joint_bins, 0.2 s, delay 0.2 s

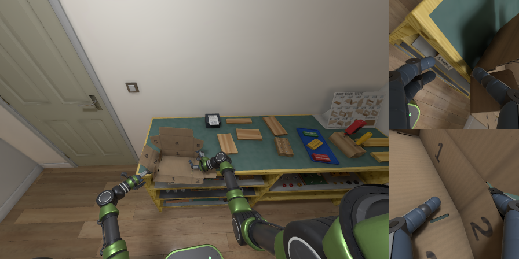R joints 3 11 74 54 -81 -9, 644 -76 29, 74 56 -37, 67 -57 48, 53, tips 0 -28 145, 12 36 147, -12 47 145. L joints 23 -6 93 82 -69 77, 547 225 27, 57 -38 -73, 38 -66 64, 54, tips 0 36 145, 12 -35 146, -12 -35 146. Torso joints 682. Base. Camera 107 -11 840, 70 -11 -71, -15 -99 0

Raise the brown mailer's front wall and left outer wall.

128 128 128 128 128 128 107 128 128 128 128 128 128 128 128 128 122 124 134 119 148 158 122 128 129 128 128 128 128 128 128 128 128 128 128 128
